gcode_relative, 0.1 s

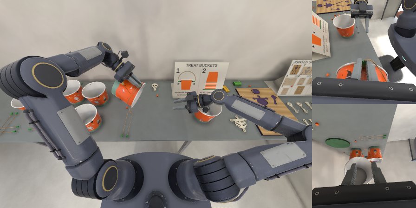R 414 -116 251, 17 84 -52, -98 17 -5, 36. L 481 91 350, -27 -70 -66, -93 37 0, 11. Base. Head 0 54. Camera 46 -1 778, 58 0 -81, 0 -100 0

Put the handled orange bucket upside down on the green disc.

T1 G91 G1 X2.5 Y-7.2 Z-4.9 A-4.1 B0.4 C0.6 S35.6
T2 G91 G1 X-0.8 Y13.2 Z-4.2 A2.7 B-1.4 C-2.9 S0.0
